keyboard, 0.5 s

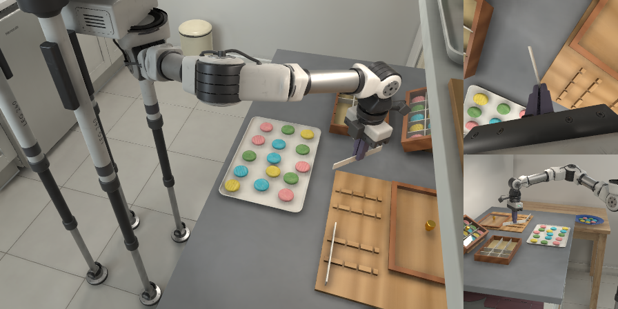R 318 682 704, 0 100 0, 43 0 -90, 2. Base. Camera 758, -1 69 72, 100 2 0

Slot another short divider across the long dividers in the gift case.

> d32 w104 e19 x2
